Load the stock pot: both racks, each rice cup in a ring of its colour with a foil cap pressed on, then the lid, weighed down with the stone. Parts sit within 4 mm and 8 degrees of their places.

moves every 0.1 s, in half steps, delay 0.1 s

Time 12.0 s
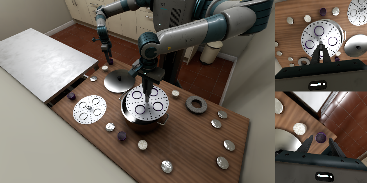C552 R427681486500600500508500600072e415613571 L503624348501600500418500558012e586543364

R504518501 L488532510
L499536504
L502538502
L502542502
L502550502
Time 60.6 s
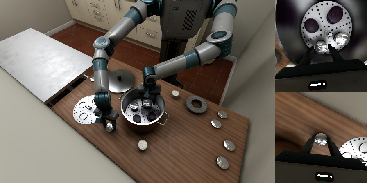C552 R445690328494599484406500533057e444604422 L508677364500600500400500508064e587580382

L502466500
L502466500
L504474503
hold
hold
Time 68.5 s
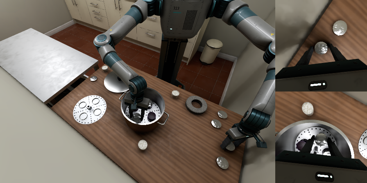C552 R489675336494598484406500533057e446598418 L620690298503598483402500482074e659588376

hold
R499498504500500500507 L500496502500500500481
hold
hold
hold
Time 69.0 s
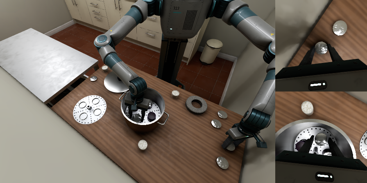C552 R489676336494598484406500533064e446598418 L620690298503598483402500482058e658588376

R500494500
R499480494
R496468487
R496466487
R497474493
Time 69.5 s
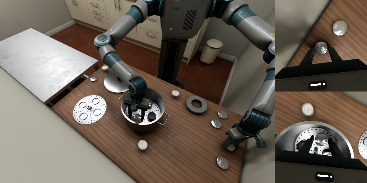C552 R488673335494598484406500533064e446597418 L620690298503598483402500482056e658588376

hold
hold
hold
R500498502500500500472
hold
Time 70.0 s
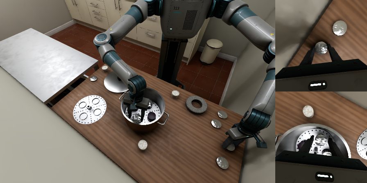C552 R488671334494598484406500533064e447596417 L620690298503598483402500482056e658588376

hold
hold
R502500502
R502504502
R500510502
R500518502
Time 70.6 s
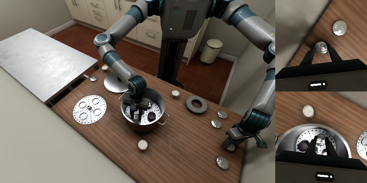C552 R488672334494598484406500533036e447596417 L620690298503598483402500482056e658588376

R500524502
R500526502
R499526504
R499526504
hold
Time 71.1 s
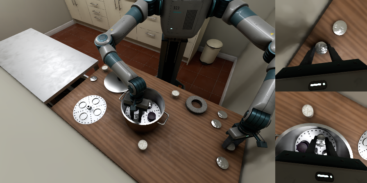C552 R488674334494598483406500533036e447597417 L621690298503598483402500482056e658588376

hold
hold
hold
L498500500
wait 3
R499484504 L493472503
R499444504 L483444507
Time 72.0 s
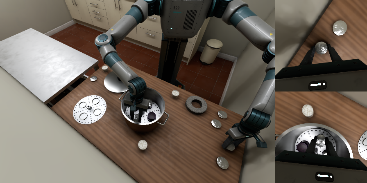C552 R488674334494598484406500533036e447597417 L620690298503598483402500482056e658588376

R495404503 L459412515
R489372506 L437398528e487430492
R475366514 L412400540
R456374519500502500500 L393412545
R427398526504502499500 L380430549
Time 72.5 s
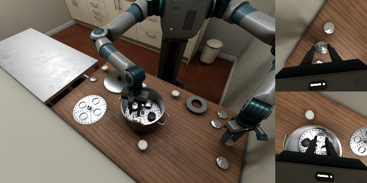C552 R487657335494598483406500533036e444589418 L612675301503598482402500482056e659577376

R405426535506504499512 L372442550
R386462542507504497500 L370452551e425472487
R377494546507506497500 L367456553e415472488
R374522548507506497500 L367458553e409476489
R375540546507506497500 L367458553e406478492
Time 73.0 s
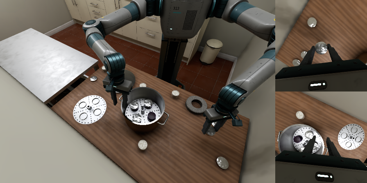C552 R465644342495599487407500536048e434582427 L583663312503598483402500482056e647568374

R379550545506506499500 L369460553e405480496
R381554543508506499500 L370462551
R383556545508506499500 L370460551
R383556543509506497500 L369462553
R383558545507506497500 L369462553e389492510
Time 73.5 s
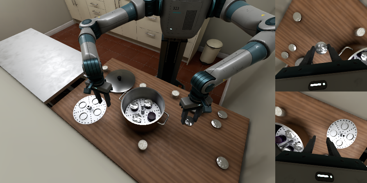C552 R440654351497600493408500540048e425585439 L556655322503598483402500482056e628563373

R383558543507506497500 L367462553e384488517
R385560544506506499500 L367464553
R388562542506506499500 L369468553
R396564539506504499500 L376474550
R407562535504504499500 L385484548
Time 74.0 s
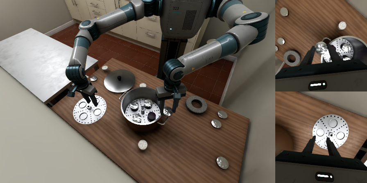C552 R419666359499600497410500543048e421590446 L532648332503598483402500482056e606560377

R431558527 L406498539e404518531
R452550520502502500500 L432512529
R476532512 L463512518
R491514507 L484508510
hold
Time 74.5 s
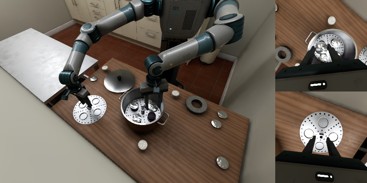C552 R404678365500600500411500545048e421594447 L513648340503598483402500482056e589563382

hold
hold
hold
hold
L504498503
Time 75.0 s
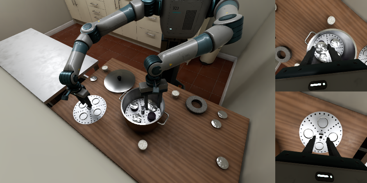C552 R404678365500600500411500545048e421595447 L512649340503598483402500482056e588563383

R504496501 L506498503
L508496503
hold
R504496503
hold
hold
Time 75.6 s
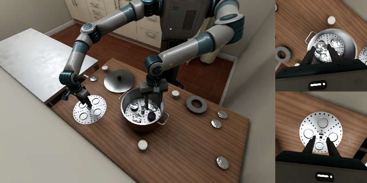C552 R404678365500600500411500545048e421595447 L513648340503598483402500483056e589563382

hold
R504516503 L504524503
R502536502 L504550503
R502550502 L503578505
R502550500 L501588504
R504540501 L501590504
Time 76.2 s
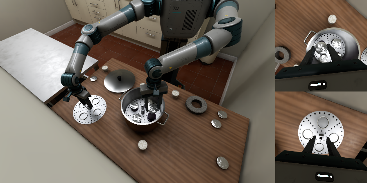C552 R404683365500600500411500545048e422597447 L513655340503598483402500482056e588567382

R504530503 L501582504e479558507
L502570502
R501506504 L504558503
L504544503
L504532503
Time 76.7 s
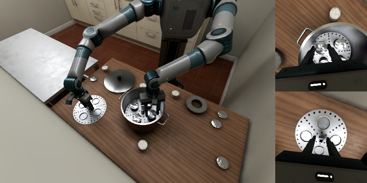C552 R404689365500600500411500545048e423600446 L513670340503598483402500482056e586577383

L502518500
L502508502
hold
R504496503500500500460 L504498503500500500507
R504496501500500500460
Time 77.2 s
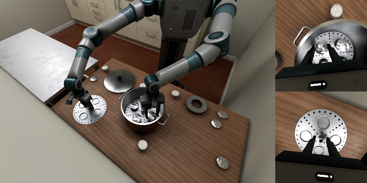C552 R404690365500600500411500545048e423600446 L513676340503598483402500482056e585581383

R504496501500500500460
hold
R502496502
hold
R502498502500500500478
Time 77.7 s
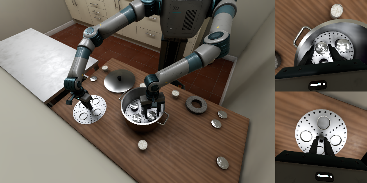C552 R404689365500600500411500545023e423600445 L513676340503599483402500482063e586581383

L502498502
L502496502
L503482494
L504468488
L506464487
L505474493
hold
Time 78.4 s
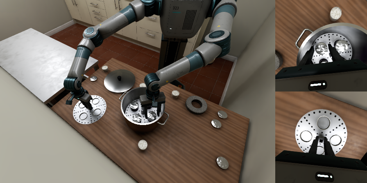C552 R404689365500600500411500545023e423600445 L513673338503598483402500482063e586579383

hold
hold
L502498502500500500473
hold
hold
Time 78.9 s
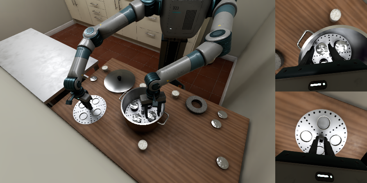C552 R404689365500600500411500545023e423600445 L513671338503599483402500482046e586578383

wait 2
L504500503
L504506503
L504514503
L504522503
L502526502
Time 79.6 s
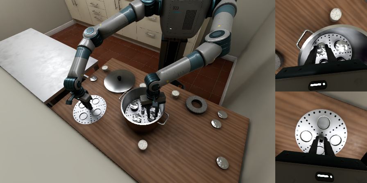C552 R404689365500600500411500545023e423600445 L513673338503599483402500482036e586579383

L502526502
hold
L504526503
L504524503500500500500
hold
hold
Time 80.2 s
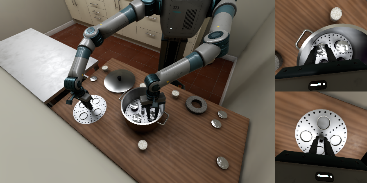C552 R404689365500600500411500545023e424600445 L513674338503598483402500482036e585581383

hold
hold
hold
R500498498
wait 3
R504470501 L504484503e494482501
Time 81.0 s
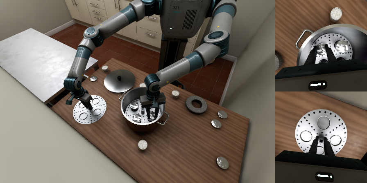C552 R404689365500600500411500545023e424600444 L513674338503598483402500482036e585581383

R506438499 L504444503
R514398498 L502404502
R528368501 L504370503
R546358502498502500500e484438510 L510360504
R565362497500504500500e492440497 L519364495
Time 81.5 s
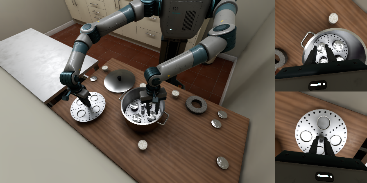C552 R406675364500600500411500545023e421595447 L513660338503598483402500482036e587572382

R585380490500506500500 L542386477498502500500
R602396487500506500500 L570418455494504499500e555448487
R618414485500508500500 L595462439492506499500e573472478
R631428483500508498500 L609498429490508498537e581488477
R638448485500508498500 L615526428490508498500
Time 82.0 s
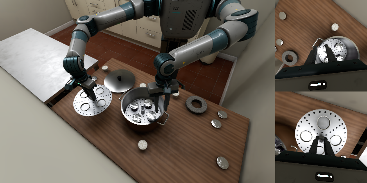C552 R424652361499600500413500549023e419584448 L524641330503598479401500485036e597558380

R643462483500506498500 L616538426488508498500
R645472484500506500500 L614542426486510498500
R647476484500508500500 L613544428486510498500
R647476482500508500500 L613542428486510498500e575526486
R647478484500508498500 L613542428486510500500e571526488
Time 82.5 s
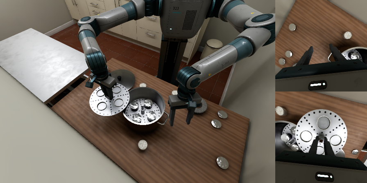C552 R453646357499600500416500554023e425582439 L547650314503596471400500491073e615561375

R640478485500506498500 L614540426486510500500
R630480487 L613542428486510500500
R608482488500504500500 L613542428486510500500
R585486490 L611542427486510500500e561540496
R554490495 L612540425486510500500
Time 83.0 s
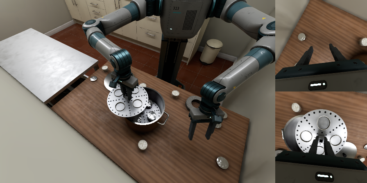C552 R479643353500600500418500557023e434581427 L569659299500593462400500498073e632566373

L611542427486510500500
L611542427486508500500
L609544429488508500500e544554503
L602548434488508500500e532554503
L591552442490506500500
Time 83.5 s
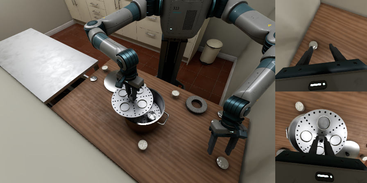C552 R484642353500600500418500558023e437581424 L591668283498589454400500505073e645574373

L568552459492506501500
L545548473494504501500
L522532488
L509518497
hold
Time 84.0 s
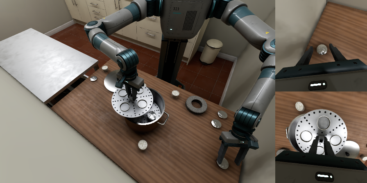C552 R484642352500600500418500557023e437581424 L602678275495587451400500508073e649584374

hold
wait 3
R501496504
L499496506
hold
hold
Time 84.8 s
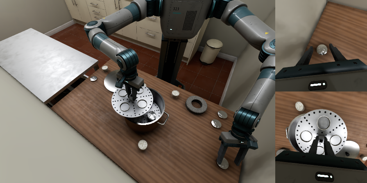C552 R484642353500600500418500557023e437581424 L602678275496587451400500508073e649584374

hold
R526502500
R554510495
R581522491
R587532490500500500500
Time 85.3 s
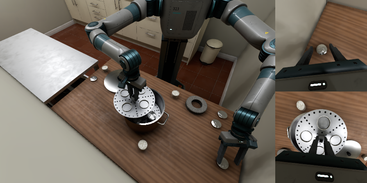C552 R488643352500600500418500558023e438582422 L602678275496587450400500508073e649584374

R568540495
R539544498
R516544501
R504542503
R502538502
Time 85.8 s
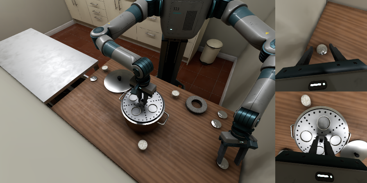C552 R499652351500600500418500558023e445586417 L602678275496587450400500508073e649584374

R502536502
R502538502 L502498502
R502542502
R502548502
R499552504
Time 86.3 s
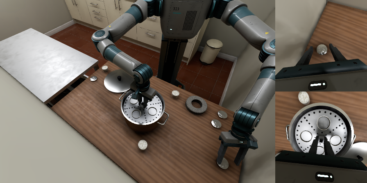C552 R499661350500600500418500558023e445591417 L602678275496587450400500508073e649584374

R499546504
R500538502500500500517
R502522502
hold
hold
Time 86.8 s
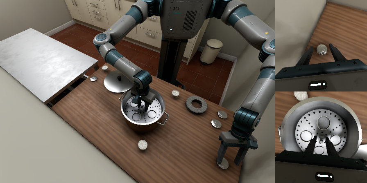C552 R499670351500600500418500558040e446596417 L602678275496587450400500508073e649584374

hold
hold
R500472502
R500444502
R500408498
R502388490498498500500
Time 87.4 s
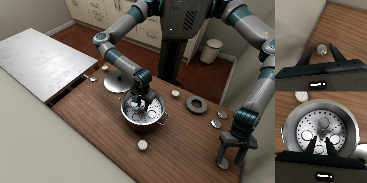C552 R499665350500600500418500558040e446594417 L602678275496587451400500508073e649584374

R500386464493492503500
R499398433489482506532
R496432402484472510500
R495464382480466511500
R495492373478462512500
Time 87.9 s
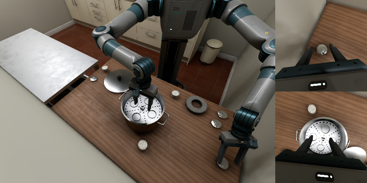C552 R498646339497600494413501549072e449584413 L602678275496587450400500508073e649584374

R495506371476462512500
R495512371474460510500
R497516374474462508500
R496524380475464506500
R496534390477468504500
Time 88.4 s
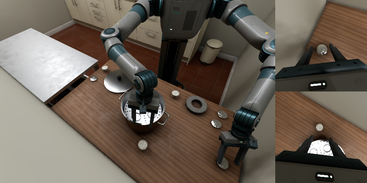C552 R497647315495598479404500526072e462583405 L602678275496587450400500508073e649584374

R498542415479474503500
R499542443483480503500
R499532471
hold
hold
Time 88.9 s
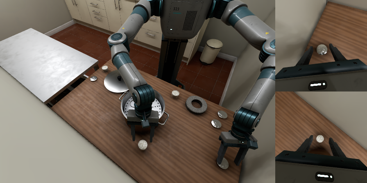C552 R497655298497594467400500508072e470587402 L602678275496587450400500508073e649584374

hold
R500498502
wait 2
R502522502
R501550504
R503582505
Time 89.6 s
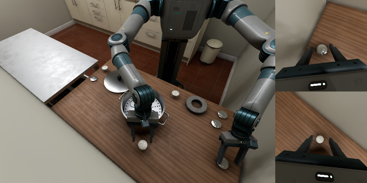C552 R497656297497594466400500508072e470588402 L602678275496587450400500508073e649584374

R503596505
R503598505
R503592505
R501578504
R499564504
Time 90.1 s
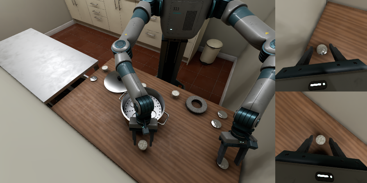C552 R497674298497594466400500508072e473598402 L602678275496587451400500508073e649584374

R499550504
R499536504
R501520504
R499508504
hold
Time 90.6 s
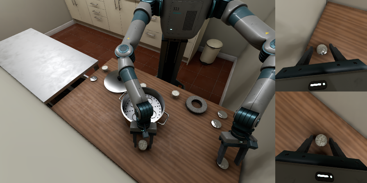C552 R497685298497594466400500508072e476604402 L602678275496587450400500508073e649584374

R499498504500500500478
hold
hold
hold
R499492504
R499470504
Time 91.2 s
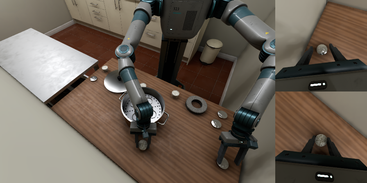C552 R497685298497594466400500508051e477604402 L602678275496587450400500508073e649584374

R500440502
R499406504
R501380506
R498364512
R497360518
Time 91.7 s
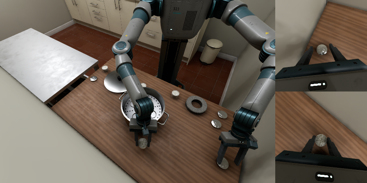C552 R497673298497594466400500508051e473597402 L602678275496587451400500508073e649584374

R495362530
R491366543
R485380566
R479400588
R473432611
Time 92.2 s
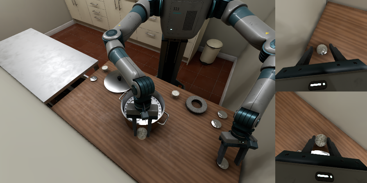C552 R496646304497594466400499508051e462583405 L602678275495587451400500508073e649584374

R471462625
R470492629
R472512619
R478528594
R487536565
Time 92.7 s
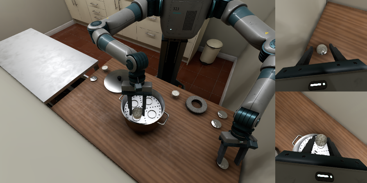C552 R490638327497594465400499508051e442579419 L602678275496587450400500508073e649584374

R494530536
R499518516
hold
hold
R501498504
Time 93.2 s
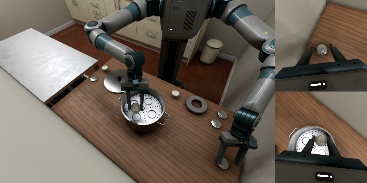C552 R489643335497594466400500508051e437582424 L602678275496587451400500508073e649584374

hold
R501512504 L501508504
R502538502 L501526504
R502564502 L499544504
R502580502 L500550502498500500500
R502580502 L500546502
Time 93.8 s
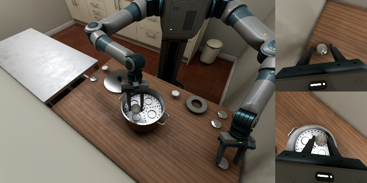C552 R489648335497594466400500508051e437584424 L602682275496587451400500508073e648587374

R502574502 L501536504
R502558502 L502522502
R502544502
R502528502
hold
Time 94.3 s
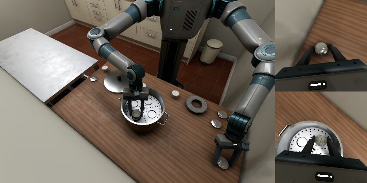C552 R489663335497594466400500508051e438592424 L602689275496586450400500508073e646592374

R500504502 L501498504
hold
R502500502500500500512 L501498504500500500481
R502498502
hold
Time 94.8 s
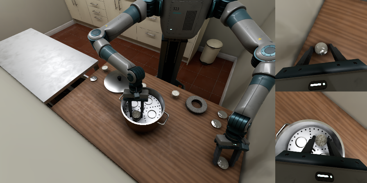C552 R489665335497594466400500508062e438593425 L602689275496586450400500508065e646593374

hold
R499482504 L497482506
R497458508 L486458510e494470497
R488430522 L466432521500502500500
R476410545502502500500 L437414536500506500500
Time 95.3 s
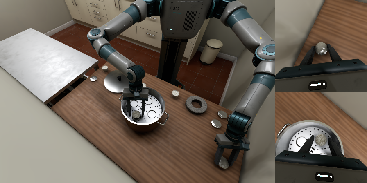C552 R489662335497594466400500508063e437592425 L601686276496586450400500508056e646591374

R459412574504504499500 L413414550500510500500
R447428597506504499500e465474537 L395420557500514500500e477440494
R436454613508506499509e434476580 L384430562500514500500
R431476620508506499500 L380438565500516500500
R428492626509506497500 L375444566502516500500
